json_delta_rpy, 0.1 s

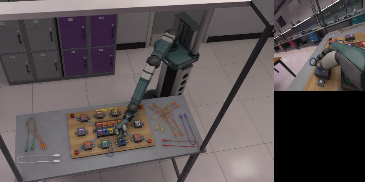R 775 450 72, 32 84 -43, 94 -34 3, 0, tips 18 39 124, 18 55 126, 6 44 66. Base. Camera 1409 1263 1846, -42 -48 -77, -83 55 10

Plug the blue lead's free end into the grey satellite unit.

{"arm": {"grip": 0.14, "thumb": {"thumb_x": -0.7, "thumb_y": -2.0, "thumb_z": -0.3}, "index": {"index_x": 0.9, "index_y": 1.9, "index_z": -0.4}, "middle": {"middle_x": 0.0, "middle_y": -1.2, "middle_z": -0.1}}}
